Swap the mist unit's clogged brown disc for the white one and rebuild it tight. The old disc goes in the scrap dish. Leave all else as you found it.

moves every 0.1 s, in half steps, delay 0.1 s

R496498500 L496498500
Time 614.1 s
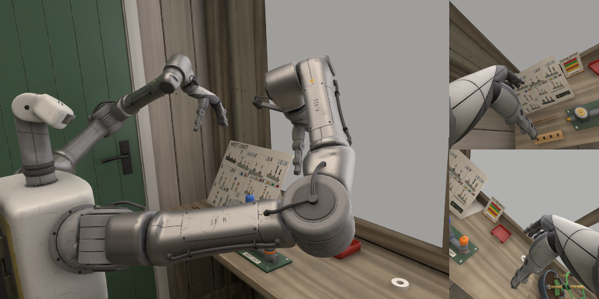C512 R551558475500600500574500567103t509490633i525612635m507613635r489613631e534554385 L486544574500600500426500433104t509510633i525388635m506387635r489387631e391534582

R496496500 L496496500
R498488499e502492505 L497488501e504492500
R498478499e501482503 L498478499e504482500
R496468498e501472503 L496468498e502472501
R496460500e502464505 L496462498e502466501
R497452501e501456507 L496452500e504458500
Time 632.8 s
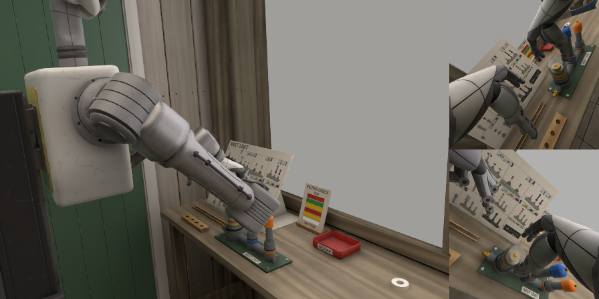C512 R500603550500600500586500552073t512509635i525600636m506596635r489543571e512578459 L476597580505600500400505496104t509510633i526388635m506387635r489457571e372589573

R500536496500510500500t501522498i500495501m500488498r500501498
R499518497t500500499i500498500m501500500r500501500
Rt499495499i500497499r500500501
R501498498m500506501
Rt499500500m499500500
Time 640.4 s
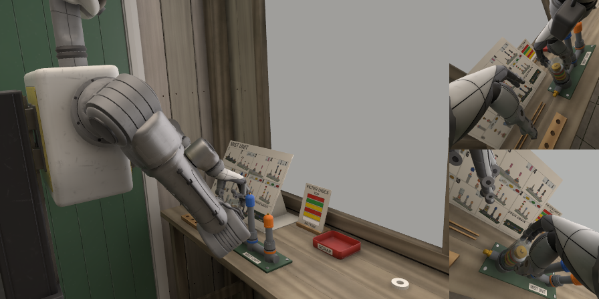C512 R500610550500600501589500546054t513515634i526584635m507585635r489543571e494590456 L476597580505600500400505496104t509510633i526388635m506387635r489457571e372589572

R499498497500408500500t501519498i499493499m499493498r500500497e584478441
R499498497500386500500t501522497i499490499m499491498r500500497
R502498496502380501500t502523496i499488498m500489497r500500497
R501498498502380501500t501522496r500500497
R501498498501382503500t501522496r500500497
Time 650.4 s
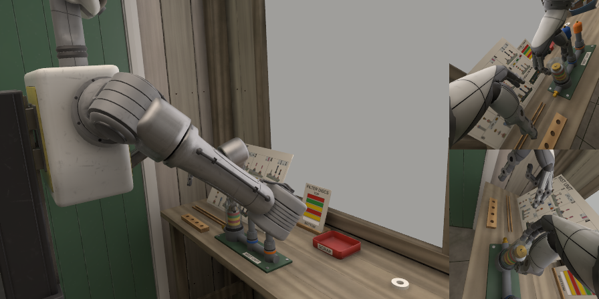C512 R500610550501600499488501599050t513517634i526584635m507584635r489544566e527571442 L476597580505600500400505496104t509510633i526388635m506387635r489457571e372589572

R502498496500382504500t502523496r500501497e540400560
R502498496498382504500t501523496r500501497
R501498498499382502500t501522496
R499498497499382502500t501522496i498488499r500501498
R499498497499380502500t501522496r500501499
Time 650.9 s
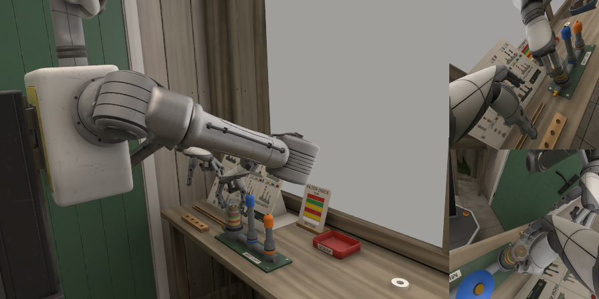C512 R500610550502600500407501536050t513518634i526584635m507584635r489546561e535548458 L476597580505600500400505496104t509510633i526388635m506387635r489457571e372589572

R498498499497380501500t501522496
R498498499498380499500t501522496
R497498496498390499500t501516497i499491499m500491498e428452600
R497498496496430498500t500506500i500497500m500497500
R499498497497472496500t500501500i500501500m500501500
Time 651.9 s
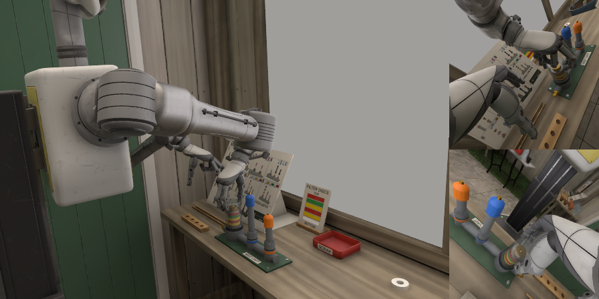C512 R500610550500600500422500437055t513515634i526586636m506586636r489546560e520537486 L476597580505600500400505496104t509510633i526388635m506387635r489457571e372589572

R503498495502620501500t499497500i500503500
R500496496504620502500i500501500r500498504e568516391
R500498496504618502500t500499500r500497507
R497498496504614502500r500498508
R496498495504610502500t500501500r500499506e517554409
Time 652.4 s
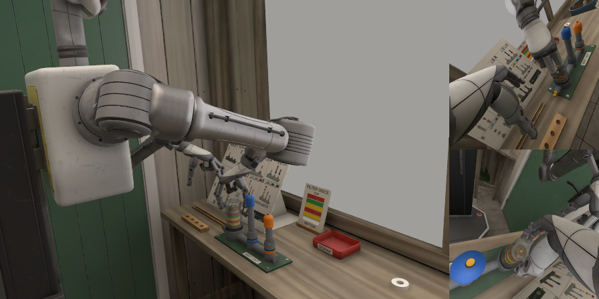C512 R501610550502600499407502538061t512512634i526590636m506589636r489544564e538541460 L476597580505600500400505496104t509510633i526388635m506387635r489457571e372589572

R496498495505608503500r500500504e492590418
R497498496505608503500r500500503
R496498498504610500500e444616461
R496498500504614497500
R496498498504618497500
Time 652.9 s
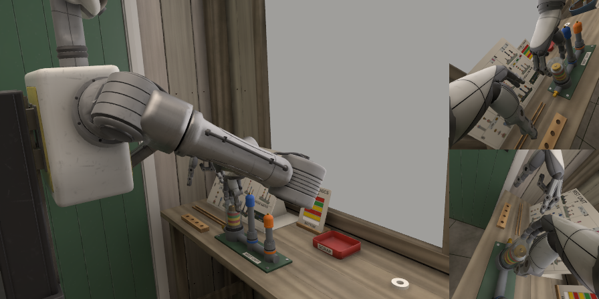C512 R501610550499600499482501598060t512513634i526590636m506589636r489544571e534562442 L476597580505600500400505496104t509510633i526388635m506387635r489457571e372589572

R498498499501618498500e407584541
R498498499501620498500e411556564
R498498499500620496500m500499500
R497498496500588496500t501503500i500496500m500496500
R497498496497540496500t501505500i500495500m500495500
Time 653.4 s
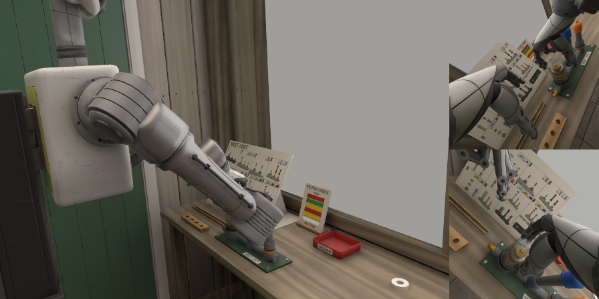C512 R501610550498600501579501561060t512513634i526590636m506589636r489544571e510582453 L476597580505600500400505496104t509510633i526388635m506387635r489457571e372589572

R500500496497510496500m500495500
Rt501504500i500495500m500499500
R501498498501470498500t500505499i500497499m500497499e534486484
R501498498500424500500t501514498i499494499m500493498r500500497
R500498496500392500500t501522496i499491498m500490497e598452432
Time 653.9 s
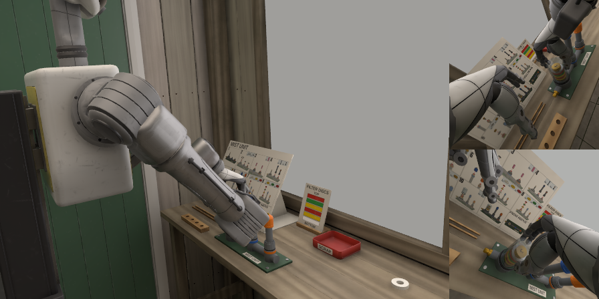C512 R500610550500600500585500553053t513515634i526584636m506585636r489544571e508583455 L476597580505600500400505496104t509510633i526388635m506387635r489457571e372589572

R500498496500382500500t501522496r500500497
R500496496501380503500t502523496i499490499m500489498r500500497
R499496497501380503500t501523496r500500497e592396472
R499496497503386504500t501522496r500500497
R502496496501392503500t501522496r500501497
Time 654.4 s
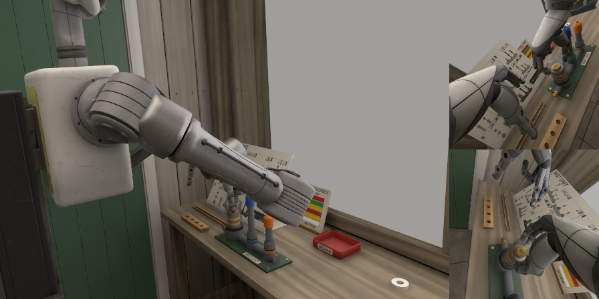C512 R500610550502600499496501600050t513517634i526583635m506584635r489544566e532564443 L476597580505600500400505496104t509510633i526388635m506387635r489457571e372589572

R502498496501398503500t501522496r500501497e540384551
R503498499499400502500t501522496r500501497e512420563
R501498498499400502500t501522496r500501497
R501498498499394502500t501522496i498489498m500488497
R501496498497386501500t501522496r500501499
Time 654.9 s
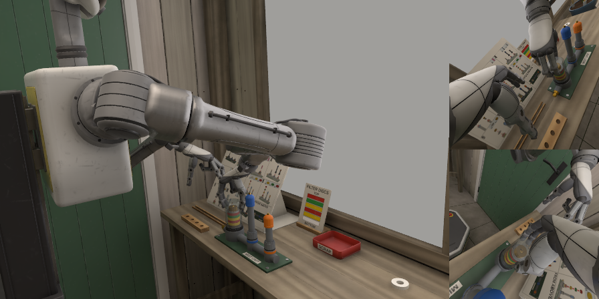C512 R500610550501600501416501555050t513517634i526584635m506584635r489545562e540540455 L476597580505600500400505496104t509510633i526388635m506387635r489457571e372589572

R498496499497382501500t501521496r500501499
R498498499497382501500t501521496
R498496499498380499500t501521496e414476613
R496496498499386497500t500517497i499491499m500490498
R497496496496424498500t500507500i500497500m500496500
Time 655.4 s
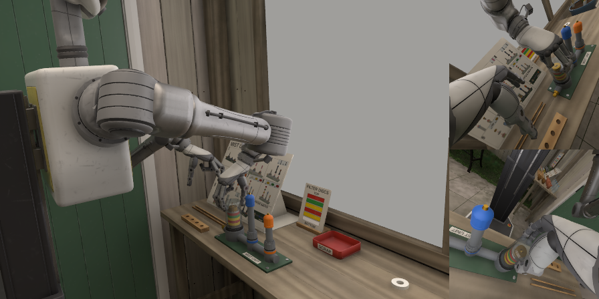C512 R501610550499600501412500453050t513518634i526584635m506585635r489546560e524537481 L476597580505600500400505496104t509510633i526388635m506387635r489457571e372589572

R497496496496468498500t500500499i500501500m500501500
Rt500500499
R497498496501500498500t500500499i500501500m500501500
Rt500500501i500501500m500501500
Rt500498501i500503500m500503500
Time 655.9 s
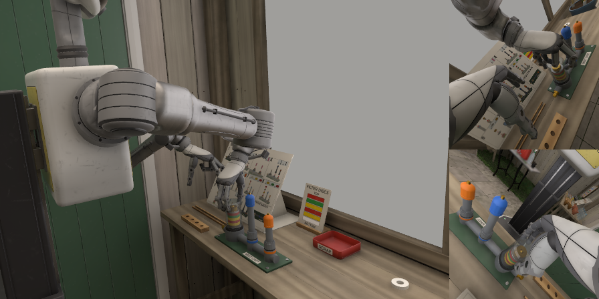C512 R500610550500600500432500426054t513515633i526586635m506586636r489546560e517536489 L476597580505600500400505496104t509510633i526388635m506387635r489457571e372589572

Rt500497501i500504500m500504500
R499498497t500498500i500502500m500502500
R500498496500506500500r500499503
R500498496500544500500r500499506e524504477
R499498497500588500500r500499507
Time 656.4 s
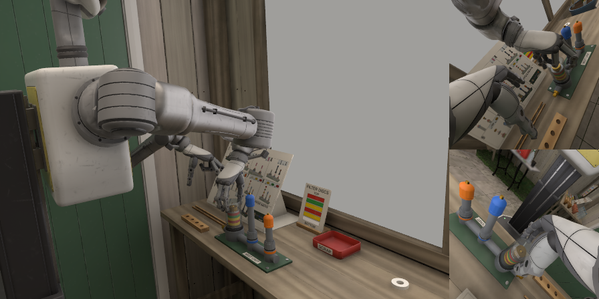C512 R500610550500600500431500428060t512513634i526589635m506589636r489546560e518536488 L476597580505600500400505496104t509510633i526388635m506387635r489457571e372589572

R502498496502612501500m501500500r500499506e572518416
R503498495502618501500r500499505
R502498496504620502500r500499504e570514390
R499498497504618502500
R498498495504612502500r500499501
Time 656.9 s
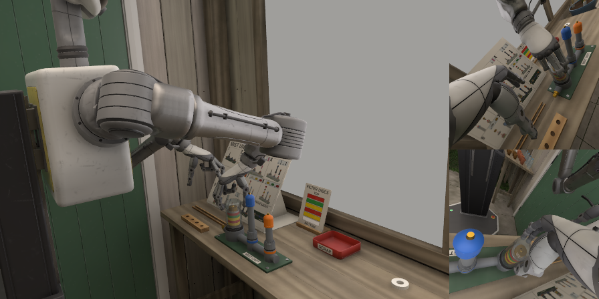C512 R501610550502600499401502515060t512513634i526589635m507589636r489544570e535539467 L476597580505600500400505496104t509510633i526388635m506387635r489457571e372589572

R498498495504604502500e529524416
R496498495505600503500e504568420
R495498497505602503500
R496498498504604500500e459616450
R496498498503610499500
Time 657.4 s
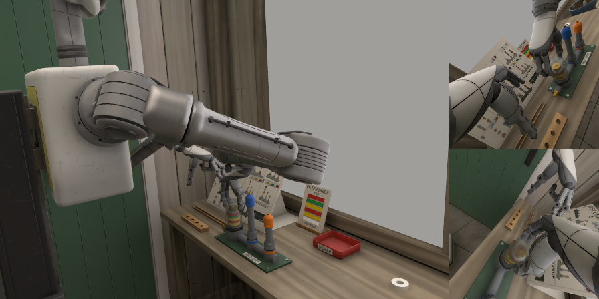C512 R501610550500600498456502590060t512513634i526589635m507589636r489543571e540550445 L476597580505600500400505496104t509510633i526388635m506387635r489457571e372589572

R498498499503616499500
R500498500504620497500
R498498499502620496500e409572555
R498498499499620497500e410548574
R498498499497604496500t500503500i500497500m500497500
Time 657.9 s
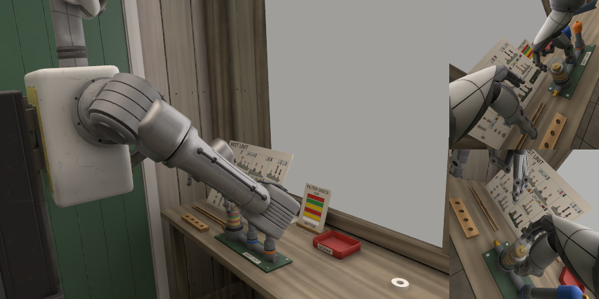C512 R500610550498600500557501582060t512513634i526589635m507589636r489543571e520577448 L476597580505600500400505496104t509510633i526388635m506387635r489457571e372589573

R497500496498560495500t501505500i500495500m500495500
Ri500495500m500495500
R500498496499504497500t500501500i500499500m500498500
R499498497500488500500t500507500i499498500m500497499
R501498498500446500500t501515498i499494499m499493498r500500497e555476466
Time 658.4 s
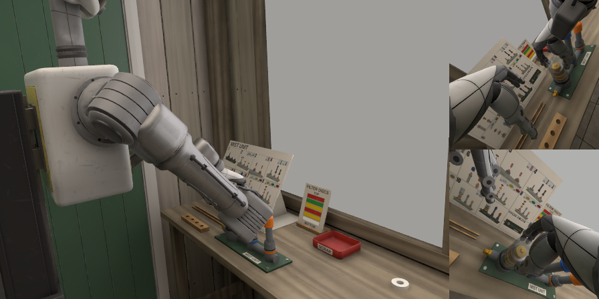C512 R500610550500600500589500546054t513515634i526585635m507586636r489543571e508582457 L476597580505600500400505496104t509510633i526388635m506387635r489457571e372589572

R499498497501406498500t502523496i499490499m499490497
R502498496500390500500t501522496r500500497
R502498496500388500500t501523496i499489499m500489498r500500497e591426445
R501498498502386501500t501522496r500500497
R501498498501388503500t501522496r500500497
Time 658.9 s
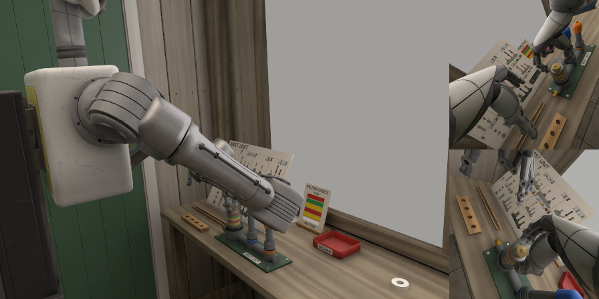C512 R500610550501600499531501595051t513517634i526584635m506584635r489543567e527570445 L476597580505600500400505496104t509510633i526388635m506387635r489457571e372589572

R500498496500390504500t501523496r500501497
R502498496500394504500t501523496r500501497
R504498497501400503500t501522496r500501497e528390558
R503498499499406502500t501522496
R501498498499402502500t501522496r500501498
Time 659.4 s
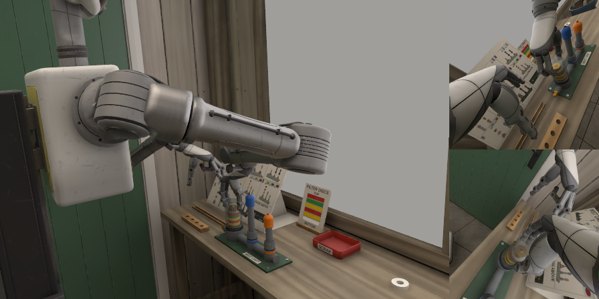C512 R500610550501600500437501578051t513517634i526584635m506584635r489544562e542540450 L476597580505600500400505496104t509510633i526388635m506387635r489457571e372589572

R501498498499392502500t500522496
R499498497499388502500t500522496r500502499
R498498499497386501500t500522496
R498498499498386499500t500522496
R496498498498388499500t500522496e417482608
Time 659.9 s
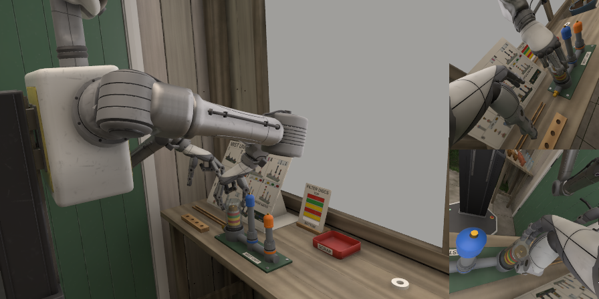C512 R501610550500600501400500492051t513517634i526584636m506584635r489546560e532537471 L476597580505600500400505496104t509510633i526388635m506387635r489457571e372589573

R496496498496420498500t500522496
R497496496496464498500t500522496
Rt500522496i499489498
R500498496t500522496
Rt500522496
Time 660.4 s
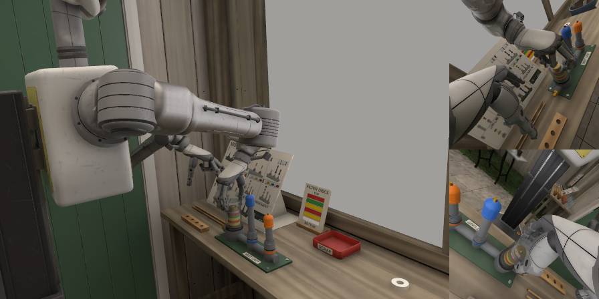C512 R500610550499600500421499439051t513517634i526584636m506584636r489547560e521535486 L476597580505600500400505496104t509510633i526388635m506387635r489457571e372589573

Rt500522496
R497496496t499522496
R499494497t499522496
R500492496t499522496
R500492496t499522496
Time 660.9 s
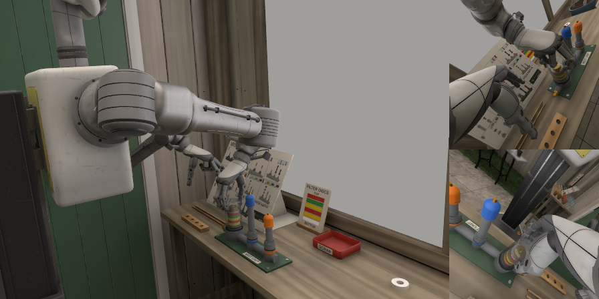C512 R500609550500600500421499439051t513517634i526584635m507584636r489547560e521534486 L476597581505600500400505496104t509510633i526388635m506387635r489457571e372589573

R499494497t499522496
Rt499522496
Rt499522496
Rt499522496
Rt499522496
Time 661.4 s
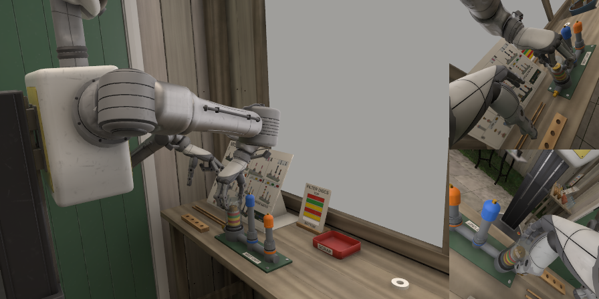C512 R500609550499600500421499439051t513517634i526584635m507584636r489547560e521534486 L476597580505600500400505496104t509510633i526388635m506387635r489457571e372589573

R498482495t499522496
R498460495t499522496
R499440497t499522496
R499428497t498522496
R500426496t498522496e513456498
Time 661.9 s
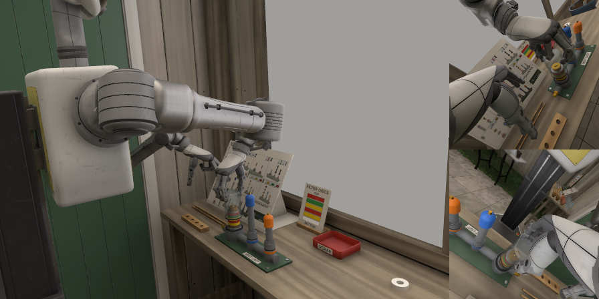C512 R500600550500600500421500439051t513517634i526584635m507584636r489547560e523530485 L476597580505600500400505496104t509510633i526388635m506387635r489457571e372589573

R499426497t498522496
R496440486500506500500t498522496
R490456467500514500500t498522496
R487472441500528500500t498522496
R483484414500542500500t498522495m501489497e570494404
